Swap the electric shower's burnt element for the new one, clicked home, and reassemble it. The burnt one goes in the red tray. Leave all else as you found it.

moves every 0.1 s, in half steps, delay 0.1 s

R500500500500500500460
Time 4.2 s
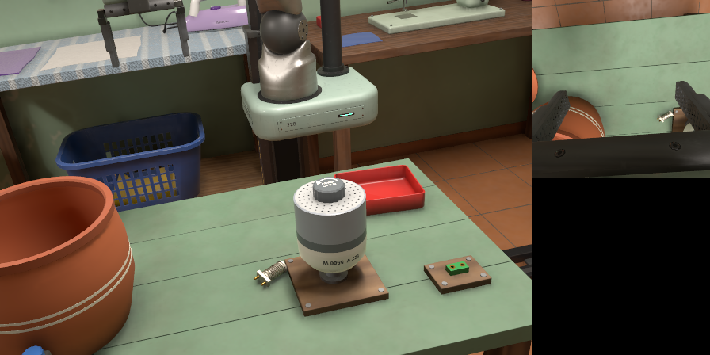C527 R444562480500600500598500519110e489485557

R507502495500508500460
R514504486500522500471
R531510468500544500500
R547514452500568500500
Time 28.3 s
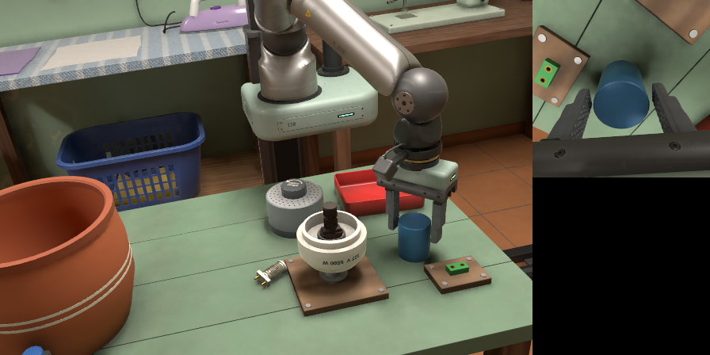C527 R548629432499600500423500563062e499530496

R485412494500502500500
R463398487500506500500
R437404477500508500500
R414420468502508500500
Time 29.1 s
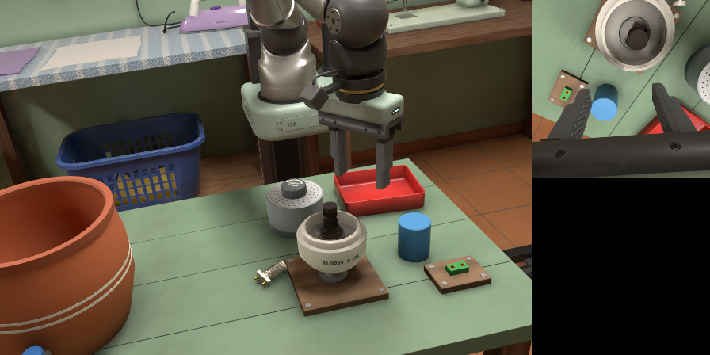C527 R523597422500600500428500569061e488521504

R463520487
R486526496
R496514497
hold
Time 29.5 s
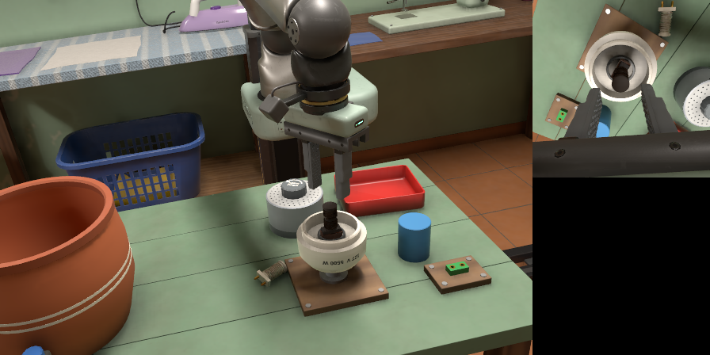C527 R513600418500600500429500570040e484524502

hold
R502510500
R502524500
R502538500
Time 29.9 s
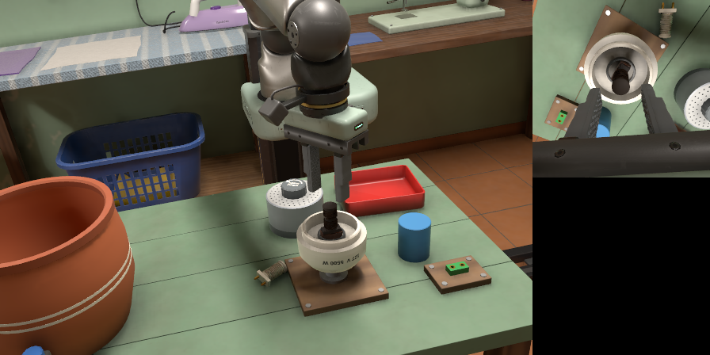C527 R513601418500600500429500570040e484524502

R500546500
R500540500
R500526500
R500512502
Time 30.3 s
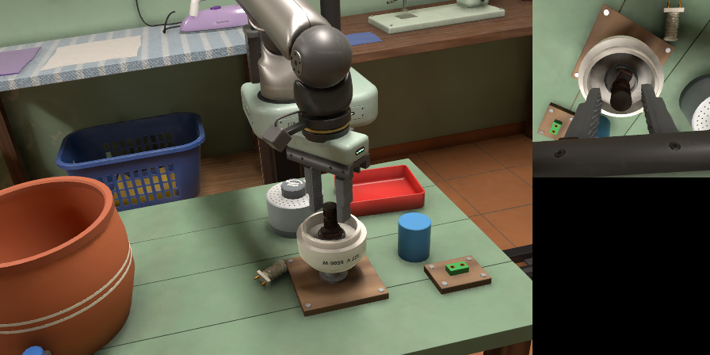C527 R513609418500600500429500570040e483527500

hold
R500500500
R500500498500500500460
hold
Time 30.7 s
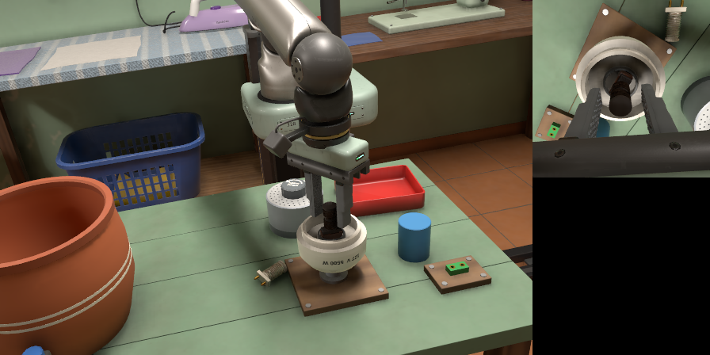C527 R513611418500600500429500570040e483527500

hold
hold
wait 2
R500490500
R500478500
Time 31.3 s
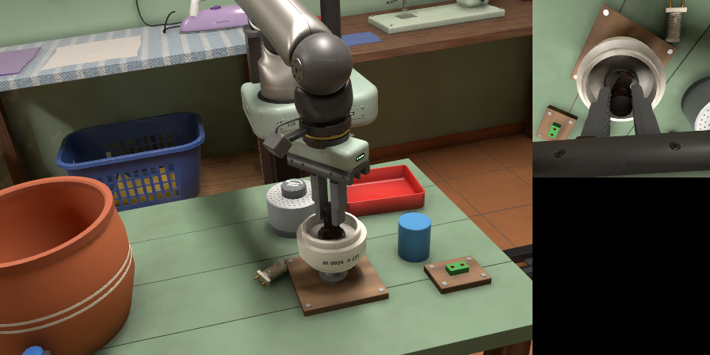C527 R513611418500600500429500570020e483528500

R502464502
R505460509
R517470535505498495500
R534490563514492488500
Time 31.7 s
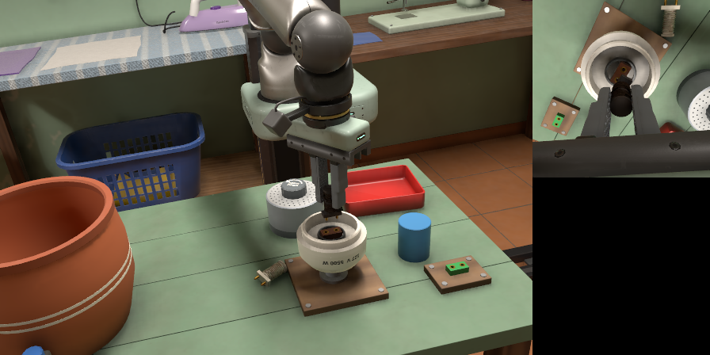C527 R514603420500600500429500570020e484524502

R549514587523486479500
R556532605532482472500e460508509
R559540613536480471500e458522500
R559542613538480471500
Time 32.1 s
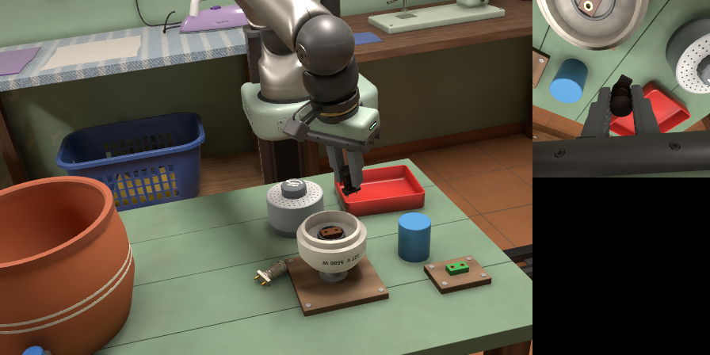C527 R524607440515597520421500562020e478522506

R561540613538480471500
R559540613540480473500
R555544611540480475500
R551550602537482479500
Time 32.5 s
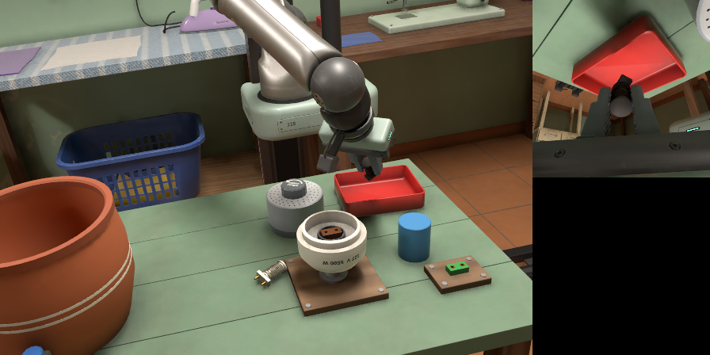C527 R537616466528582550413500549020e472529503

R536560574526488485500
R521566541513494494500
R508552517504498499500
R501532504
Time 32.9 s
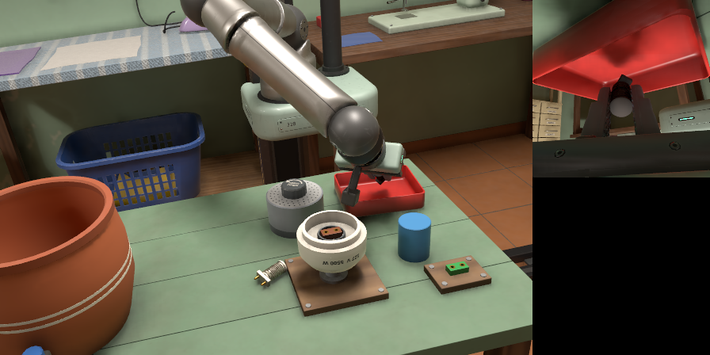C527 R543629480530570565409499542020e471541497

R500514500500500500500
hold
hold
R500500500500500500516
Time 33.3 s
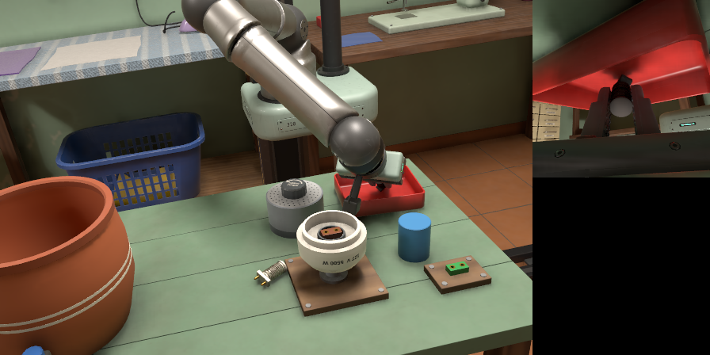C527 R543632480530570565409500542020e471544496

hold
hold
hold
R500496500
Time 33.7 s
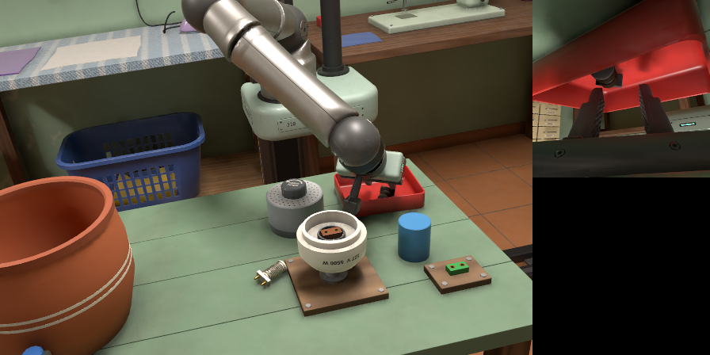C527 R543632480530570565409500542036e471544496

R500482500
R497464495
R482446481494504501500
R462438465487508504500
